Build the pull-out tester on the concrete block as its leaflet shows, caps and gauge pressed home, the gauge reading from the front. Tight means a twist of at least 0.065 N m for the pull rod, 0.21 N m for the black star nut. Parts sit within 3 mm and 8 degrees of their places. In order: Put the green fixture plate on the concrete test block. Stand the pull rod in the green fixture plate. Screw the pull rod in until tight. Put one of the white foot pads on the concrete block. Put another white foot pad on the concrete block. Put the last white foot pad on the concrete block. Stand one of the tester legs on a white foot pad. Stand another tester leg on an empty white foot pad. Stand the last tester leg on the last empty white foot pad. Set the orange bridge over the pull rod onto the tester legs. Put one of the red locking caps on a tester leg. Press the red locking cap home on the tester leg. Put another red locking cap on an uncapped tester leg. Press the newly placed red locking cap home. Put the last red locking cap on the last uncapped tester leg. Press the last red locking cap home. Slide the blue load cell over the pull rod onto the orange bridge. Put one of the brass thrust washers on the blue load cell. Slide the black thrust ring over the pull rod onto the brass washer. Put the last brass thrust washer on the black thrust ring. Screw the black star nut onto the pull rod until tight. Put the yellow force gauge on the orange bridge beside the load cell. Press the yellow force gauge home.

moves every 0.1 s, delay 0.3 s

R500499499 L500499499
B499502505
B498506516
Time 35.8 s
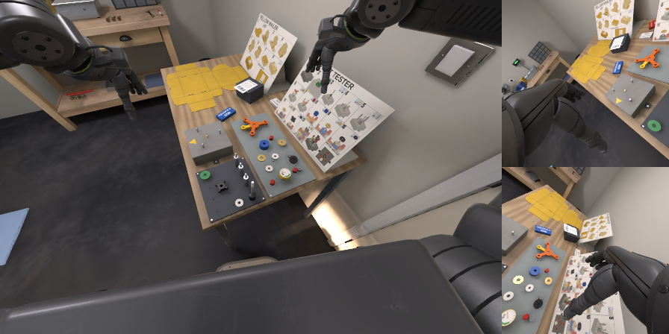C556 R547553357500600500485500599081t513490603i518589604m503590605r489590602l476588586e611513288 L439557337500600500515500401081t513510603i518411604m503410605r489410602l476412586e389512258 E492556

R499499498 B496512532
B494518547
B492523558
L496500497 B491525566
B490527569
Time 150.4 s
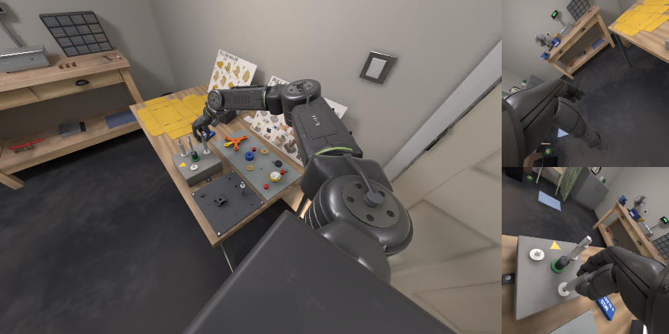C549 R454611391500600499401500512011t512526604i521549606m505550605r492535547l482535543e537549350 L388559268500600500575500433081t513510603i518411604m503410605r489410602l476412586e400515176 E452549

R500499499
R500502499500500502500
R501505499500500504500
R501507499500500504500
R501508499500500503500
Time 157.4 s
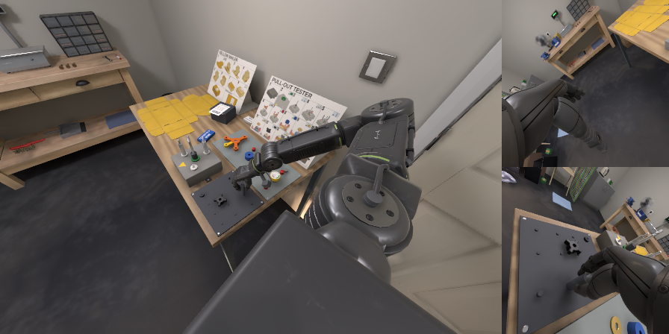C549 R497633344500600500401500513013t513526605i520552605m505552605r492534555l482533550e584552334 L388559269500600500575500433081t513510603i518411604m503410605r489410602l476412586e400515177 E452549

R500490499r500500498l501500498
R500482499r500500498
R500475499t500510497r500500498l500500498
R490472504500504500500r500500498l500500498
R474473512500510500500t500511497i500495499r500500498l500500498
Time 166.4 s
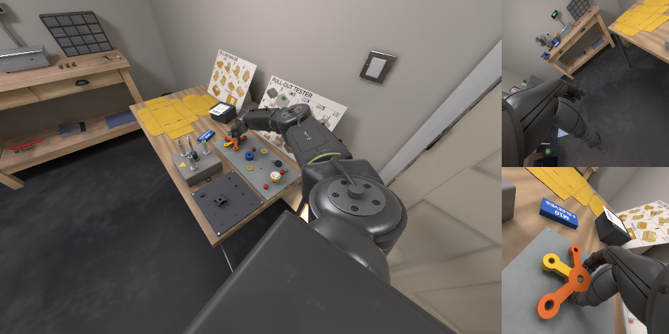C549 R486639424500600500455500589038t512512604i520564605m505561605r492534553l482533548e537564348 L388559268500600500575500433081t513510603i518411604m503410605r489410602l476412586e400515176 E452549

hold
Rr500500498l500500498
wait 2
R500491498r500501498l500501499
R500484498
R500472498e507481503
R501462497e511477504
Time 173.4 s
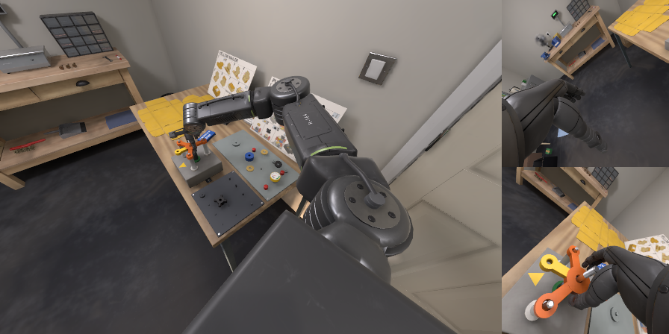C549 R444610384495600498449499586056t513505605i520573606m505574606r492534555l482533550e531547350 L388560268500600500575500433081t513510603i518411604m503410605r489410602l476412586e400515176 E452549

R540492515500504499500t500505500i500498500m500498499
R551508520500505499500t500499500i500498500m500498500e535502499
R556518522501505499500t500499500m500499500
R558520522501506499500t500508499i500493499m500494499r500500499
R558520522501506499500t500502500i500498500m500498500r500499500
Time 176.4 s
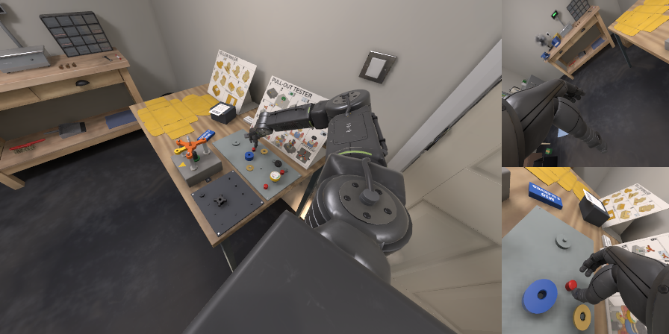C549 R509633410500600500469500595030t513518604i520561605m505561605r492534556l482533550e566553344 L388559269500600500575500433081t513510603i518411604m503410605r489410602l476412586e400515176 E452549

R501517498
R501517498t500502500i500498500m500498500
R500515499t500505500i500496500m500496500
R500511498i500495500m500496500
R500506499t500504500i500495500m500496500
Rt500504500i500495500m500496500
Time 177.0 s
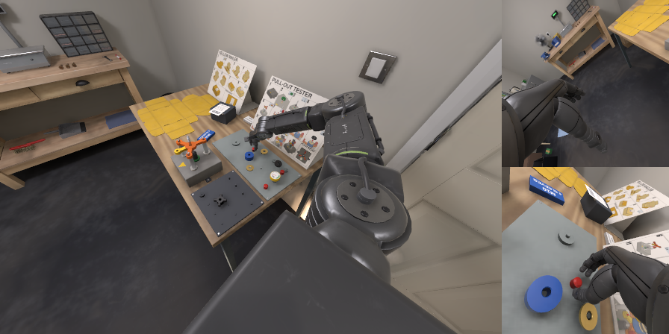C549 R509638410500600500470500595029t513519604i520560605m505560605r492534556l482533550e564555345 L388559269500600500575500433081t513510603i518411604m503410605r489410602l476412586e400515176 E452549

Ri500495500m500496500
Rt500503500i500495500m500496500
Rt500504500i500495500m500496500
Rt500499500i500501500m500495500
Rt500502499i500498499m500500499
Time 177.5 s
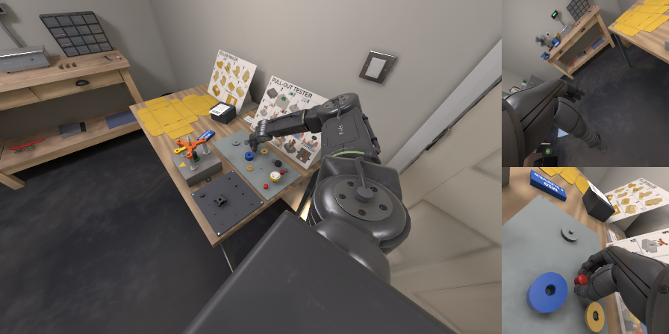C549 R509641410500600500470500595016t513525604i520552605m505553605r492534556l482533550e563555345 L388559269500600500575500433081t513510603i518411604m503410605r489410602l476412586e400515176 E452549

Rt501508498i499496499m500499499r500500499
Rt501511497i499495498m500498498r500500497l500500498
Ri499495499l501500498
R500495498m500496499
R500487498r500500498l501500498
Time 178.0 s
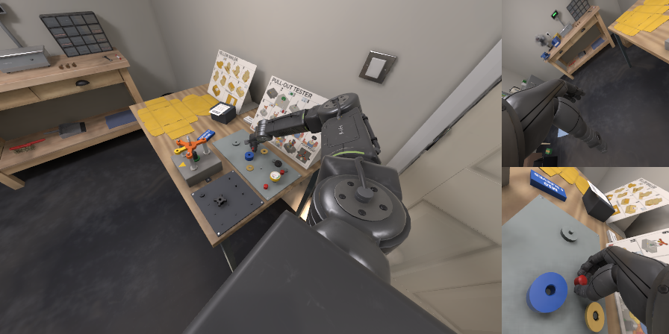C549 R509641410500600500470500595014t513525604i520551606m505552605r492534555l482533550e563555345 L388559269500600500575500433081t513510603i518411604m503410605r489410602l476412586e400515176 E452549

R499474498i499494498r500500498
R496460498r500500498l500500498
R484453494r500500498l500500498
R467455489t501509498r500500498
R451460485t501511497m499495498r500500498l500500498e481487509
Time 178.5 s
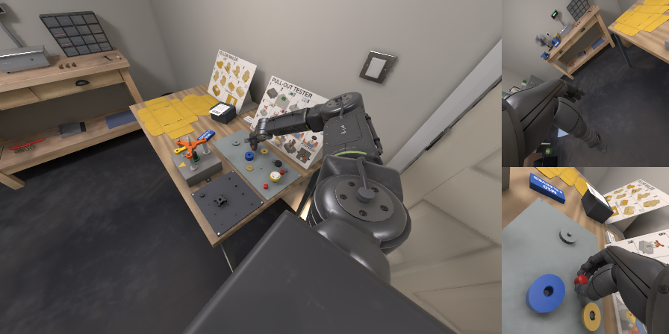C549 R509636410500600500470500595013t513526604i520550606m506552605r492533552l483533546e566553344 L388559269500600500575500433081t513510603i518411604m503410605r489410602l476412586e400515176 E452549

R441465483t501512497i499494498r500501498l500501498
R437467482
R437469481
R437469481r500501499l500501499
R437469481
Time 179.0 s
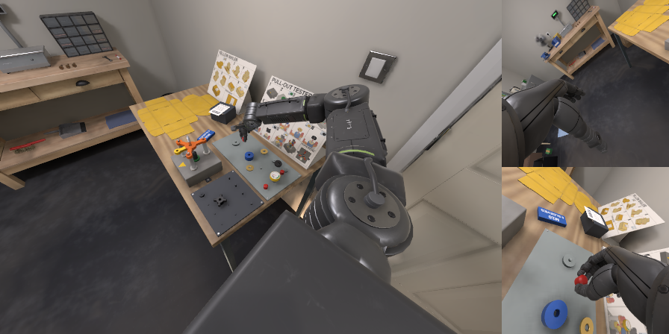C549 R492619405500600500470500595012t512526604i520550605m505551605r492534549l482534544e559548347 L388559269500600500575500433081t513510603i518411604m503410605r489410602l476412586e400515176 E452549

R437469481e449488506
R437469481e447486503
R437469481r499501499e444486500
R437469481
R438470481
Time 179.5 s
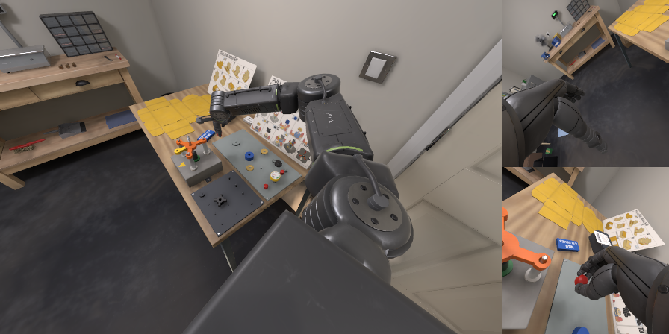C549 R465606398500600500470500595012t512526604i521550605m505551605r492535547l482535543e540544350 L388559268500600500575500433081t513510603i518411604m503410605r489410602l476412586e400515176 E452549

R438472482
R446485484
R459505487
R475522492
R488528496e481514495
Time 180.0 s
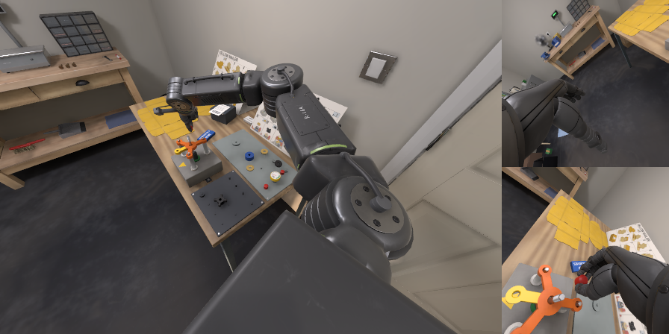C549 R438594390500600500470500595012t512526604i521550605m505551605r491536547l482535542e517540347 L388559268500600500575500433081t513510603i518411604m503410605r489410602l476412586e400515176 E452549

R497524498e491509497
R501514499
hold
hold
hold
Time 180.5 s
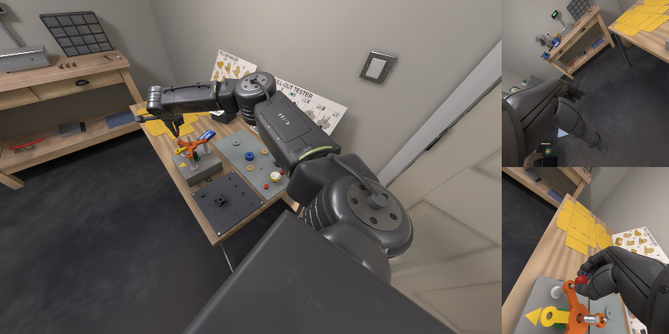C549 R429602388500600500470500595012t512526604i521550605m505551605r491536547l482535542e509544345 L388559268500600500575500433081t513510603i518411604m503410605r489410602l476412586e400515176 E452549

Rt502511497i498493498r500501500
hold
hold
R502499499
hold
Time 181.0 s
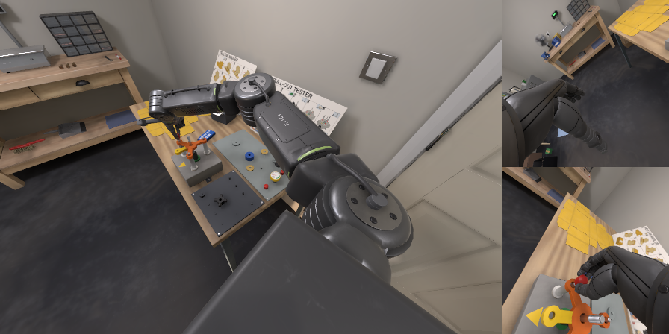C549 R429603388500600500470500595012t512526604i520550606m505551605r491536547l482535542e509544345 L388559268500600500575500433081t513510603i518411604m503410605r489410602l476412586e400515176 E452549

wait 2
R501502499500500502500
R502505499500500503500
R502508499500500503500
R502508500
R501508499
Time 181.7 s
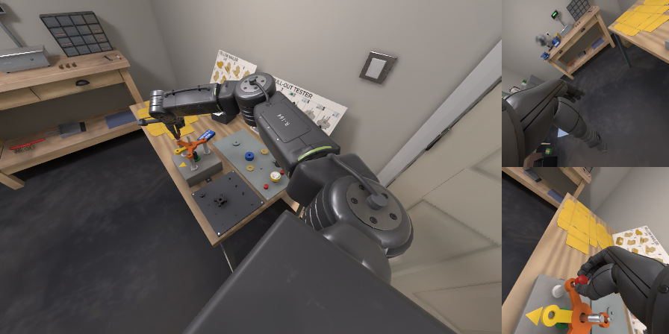C549 R430603388499600500469500595012t513526604i520550606m505551605r491536547l482535542e510545345 L388559268500600500575500433081t513510603i518411604m503410605r489410602l476412586e400515176 E452549

R501507499t501508498i499495498m500496498
R501505499t500503499i500498499m500499499
Rt500499500i500501500m500501500
Rt500499500i500502500m500502500
Rt500499500i500502500m500502500
